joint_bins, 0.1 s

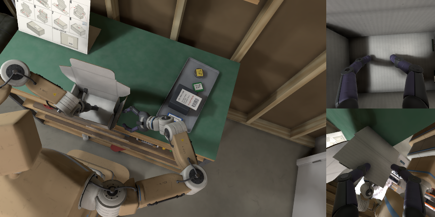R joints 66 61 -77 104 -44 28 -80, 374 -176 109, 3 84 -54, -80 -31 -51, 48, tips 0 -32 146, 0 32 147. L joints 97 -10 -119 95 -67 -21 -73, 406 38 19, 43 1 -90, 1 -100 0, 45, tips 0 31 146, 0 -31 147. Torso joints 491. Base. Camera 39 -371 1230, 37 3 -93, 32 -94 9

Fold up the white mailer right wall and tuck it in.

125 122 127 131 139 109 109 102 128 128 128 128 128 128 128 128 128 128 128 128 128 60 128 128 128 128 128 128 128 128 128 128
